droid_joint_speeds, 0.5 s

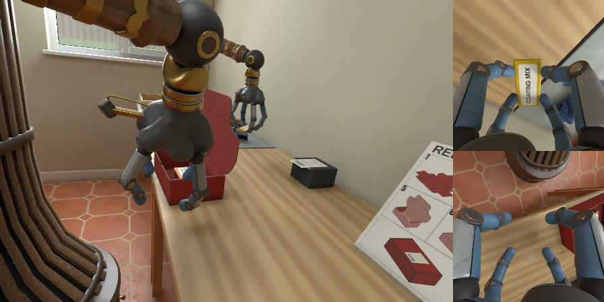R joints 78 78 -107 114 92 -75 -11, 513 -349 149, -14 31 -94, 70 70 13, 92, tips 0 -56 179, 55 0 179, 0 55 179, -55 0 179. L joints 42 82 -104 78 84 -74 44, 784 302 131, 1 0 -100, -99 -12 -1, 67, tips 0 43 178, 45 -1 178, 1 -44 178, -45 1 177. Torso joints 406. Base. Camera 565 -811 380, 12 94 -31, 99 -9 10

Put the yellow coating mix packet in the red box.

[0.00, 0.00, 0.00, -0.01, 0.00, 0.00, 0.00, 0.53, 0.000, 0.000, 0.000, 0.000, 0.000, 0.000, 0.000, 0.000, 0.000, 0.000, 0.000, 0.000, 0.58, 0.10, -0.10, 0.96, -0.17, -0.03, 0.81, 0.73, 0.000, 0.000, 0.000, 0.000, 0.000, 0.000, 0.000, 0.000, 0.000, 0.000, 0.000, 0.000, 0.001, 0.000, 0.000, 0.000]
